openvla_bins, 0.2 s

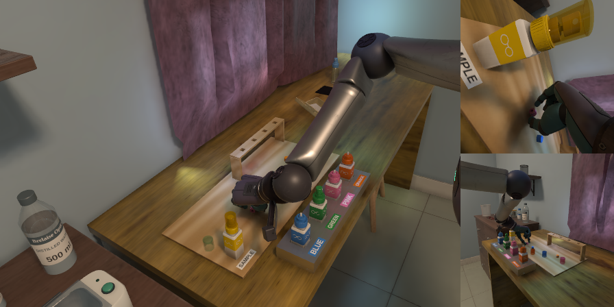R 57 139 909, 22 41 89, -94 -16 30, 13, tips 15 27 124, 15 67 125, 7 44 74, -10 40 66, -22 39 60. Base. Camera 635, -9 -84 -54

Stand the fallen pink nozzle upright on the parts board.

129 127 129 75 123 145 34 128 128 128 128 128 128 128 128 128 128 128 128 128 128 128 128 128 128
